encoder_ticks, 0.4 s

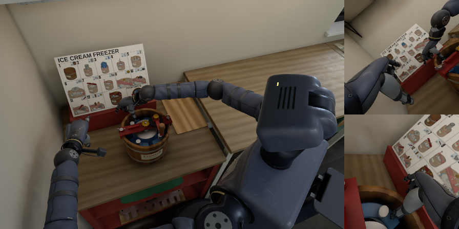R joints 68 17 -77 65 50 -50 44, 694 -24 153, -1 16 -99, 98 21 3, 69, tips 14 -10 123, 15 104 124, 6 44 74, -10 40 66, -21 39 60. L joints 89 57 -101 91 128 -15 -42, 650 197 297, 36 -35 -87, -62 60 -50, 69, tips 15 10 123, 15 -104 124, 6 -44 74, -9 -40 66, -21 -39 60. Torso joints 725. Base. Camera 101 396 1063, 36 -51 -78, -76 -64 6
2820,2240,1167,2784,2614,1475,2553,69,14,-10,123,15,104,124,6,44,74,-10,40,66,-21,39,60,3059,2700,900,3087,3502,1878,1574,69,15,10,123,15,-104,124,6,-44,74,-9,-40,66,-21,-39,60,725,0,0,2048

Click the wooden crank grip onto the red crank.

2815,2239,1165,2783,2605,1482,2559,65,17,-6,124,15,104,124,6,44,74,-10,41,65,-21,39,60,3058,2699,902,3085,3503,1877,1572,69,15,10,123,15,-103,125,6,-43,75,-10,-40,66,-21,-39,60,725,0,0,2048
